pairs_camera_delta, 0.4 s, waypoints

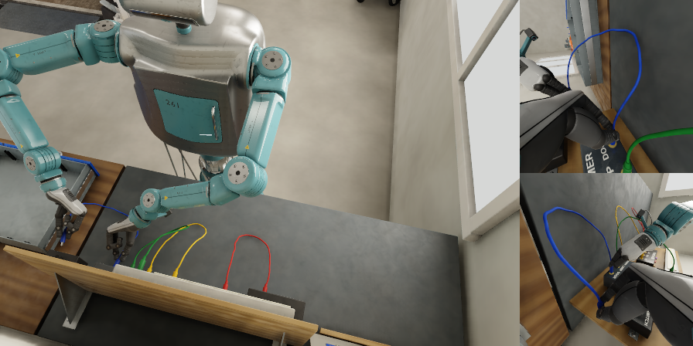R -563 177 1015, -32 93 15, 95 32 8, 1, tips 10 33 125, 16 54 126, 6 45 64. L -422 249 1042, -17 98 11, 97 19 -17, 0, tips 18 -36 125, 17 -53 126, 6 -45 63. Base. Camera 1947, 0 -53 -85

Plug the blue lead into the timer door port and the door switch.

R: position x=+0 y=+2 z=+0 rotation rx=+0.1 ry=+0.0 rz=+0.0 grip=-1 thumb thumb_x=+4 thumb_y=+11 thumb_z=-3 index index_x=+1 index_y=-10 index_z=-3 middle middle_x=+0 middle_y=+0 middle_z=+0 | L: position x=+0 y=+6 z=-5 rotation rx=-0.7 ry=-0.3 rz=-0.6 thumb thumb_x=-2 thumb_y=-9 thumb_z=-3 index index_x=+2 index_y=+10 index_z=-4 middle middle_x=+0 middle_y=+0 middle_z=+0 | base forward=+0 left=+0 turn_left=+0.0
